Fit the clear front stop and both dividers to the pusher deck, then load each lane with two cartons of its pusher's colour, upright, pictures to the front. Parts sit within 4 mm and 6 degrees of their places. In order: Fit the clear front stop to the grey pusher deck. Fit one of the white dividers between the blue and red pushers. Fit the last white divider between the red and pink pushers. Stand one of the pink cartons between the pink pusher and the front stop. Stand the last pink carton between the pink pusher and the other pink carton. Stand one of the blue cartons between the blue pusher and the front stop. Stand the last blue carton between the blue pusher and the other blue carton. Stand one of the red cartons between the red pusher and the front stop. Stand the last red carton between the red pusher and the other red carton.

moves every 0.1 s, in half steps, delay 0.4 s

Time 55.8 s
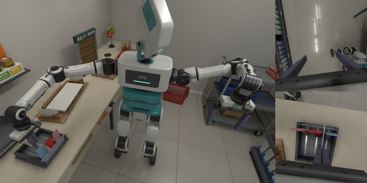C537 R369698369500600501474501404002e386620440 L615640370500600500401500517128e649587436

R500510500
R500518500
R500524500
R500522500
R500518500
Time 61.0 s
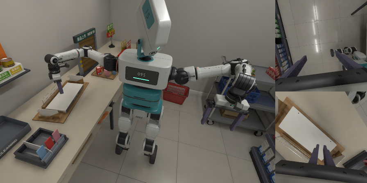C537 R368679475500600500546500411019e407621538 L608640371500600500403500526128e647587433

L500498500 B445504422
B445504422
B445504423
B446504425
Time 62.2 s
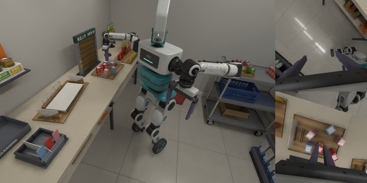C537 R432679623500600500484500401019e502621649 L562639396500600500438500579128e631586422

L502500498
hold
hold
hold
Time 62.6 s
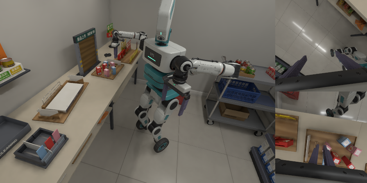C537 R451679641500600500474500404019e523621661 L557639402500600500447500585128e628587421

hold
R496502509
R490506520
R479514539
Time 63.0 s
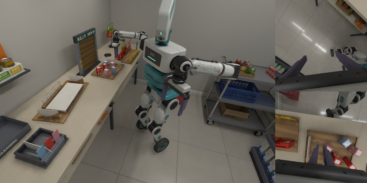C537 R451679642500600500473500404019e523621661 L556639402500600500447500585128e628587421

R470518556
R464522568e475500498
R461524572e471504497
R467536561e471502497
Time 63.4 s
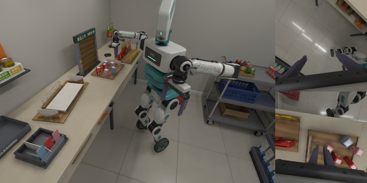C537 R450679644500600500473500404019e523621661 L557640402500600500447500585128e628587421

R476552545502498502500e479500498
R486564525e487504498
R496568509e496506499
R500562502e496512499
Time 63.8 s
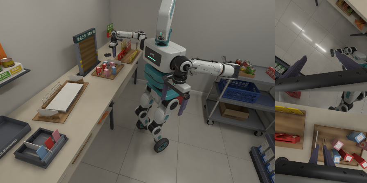C537 R443684658501600499473500404019e517621661 L557639402500600500447500585128e628587421

R500550500
R500536498
R500524500
R500512500
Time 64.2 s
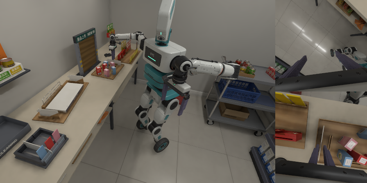C537 R440697664500600500474500403019e514621660 L556639402500600500447500585128e628587421

hold
hold
R500500500500500500481
hold
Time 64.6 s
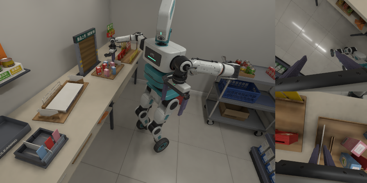C537 R440706664500600500474500403019e513622660 L557639402500600500447500585128e628587421

hold
hold
hold
hold
R500486498
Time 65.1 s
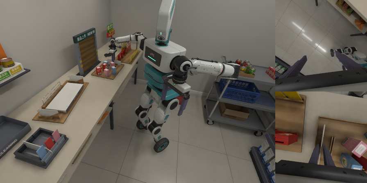C537 R440706664500600500474500403009e513622660 L557639402500600500447500585128e628587421

R500468498
R500442498
R500418498e511494502
R502402500e504496501
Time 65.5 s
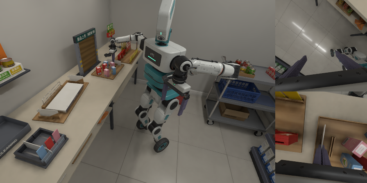C537 R440706664500600501474501404002e513622660 L556639402500600500447500585128e628587421

R500396498500498498500e498490500
R493410485500488498500e487488498
R488432470500476498500e477496496
R482460459500468500500e475492497
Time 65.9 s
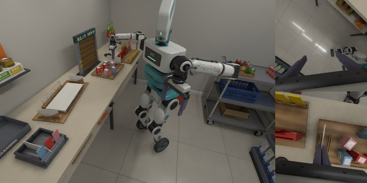C537 R440689664499600500474500403002e515621660 L557640402500600500447500585128e628587421

R481482453500464500500e477492496
R481492451500462498500e475498495
R480494449500462500500
R480496449500462500500
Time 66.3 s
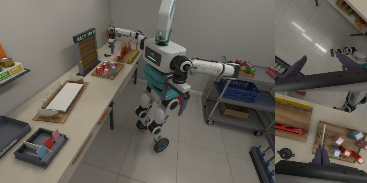C537 R438674659500600500486500401002e512619660 L557639402500600500447500585128e628587421

R480494449498462500500
R480494449498462500500
R481494451500462500500
R481494451500462500500
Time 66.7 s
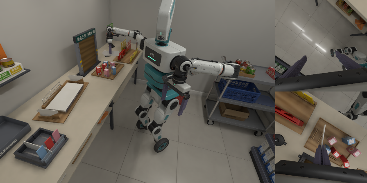C537 R433672648500600501515501401002e507618659 L556639402500600500447500585128e628587421

R480496449500462500500
R480496449500462500500
R481494451500462500500
R481494451498462500500
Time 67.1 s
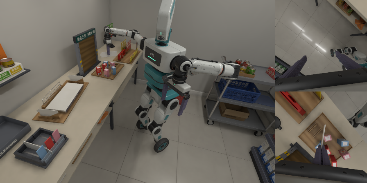C537 R429670637500600500543500410002e501617657 L557639402500600500447500585128e628587421

R480496449498462500500
R480498449500462500500
R481498451500462500500
R481496451500462500500
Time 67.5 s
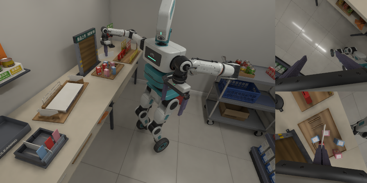C537 R425669626500600500567500426002e494616655 L556639402500600500447500585128e628587421

R481496451500462500500
R481496451500464500500
R480496449500464500500
R480498449500462500500
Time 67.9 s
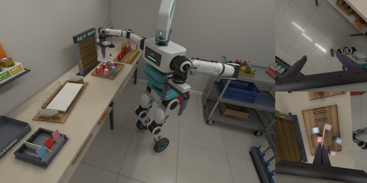C537 R420669615500600500586500449002e486615651 L556640402500600500447500585128e628587421

R481498451500462500500
R481498451498462500500
R481498451498462500500
R481498451500462500500e469492467
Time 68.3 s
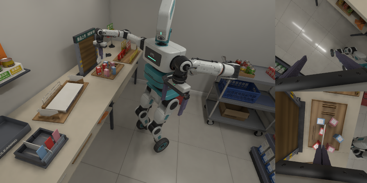C537 R416668604500600500597500475002e478615646 L557639402500600500447500585128e628587421

R480498449500462502500e469488465
R480498449500462502500
R481498451500462500500
R479498451500462500500
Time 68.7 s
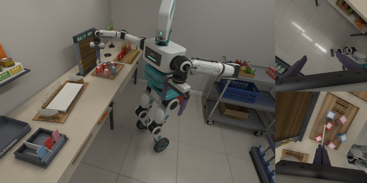C537 R411668592501600500600499508002e469614637 L557639402500600500447500585128e628587421

R481498451498464500500
R484498458498470500500
R488500470500476500500
R493500485
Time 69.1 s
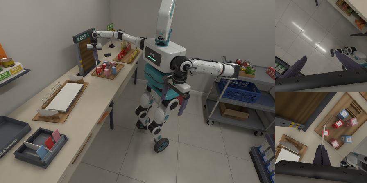C537 R407667582501600500594499533002e464613631 L557639402500600500447500585128e628587421

R499500496500496502500
hold
hold
B501500501
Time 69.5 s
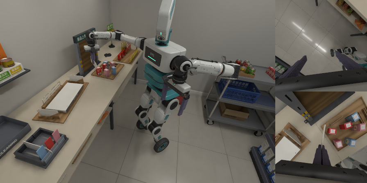C537 R404667574501600500585499552002e459612624 L557639402500600500447500585128e628587421

B505500506
B513500516
R498500498 B523501528
R497500494502500498500 B533501539
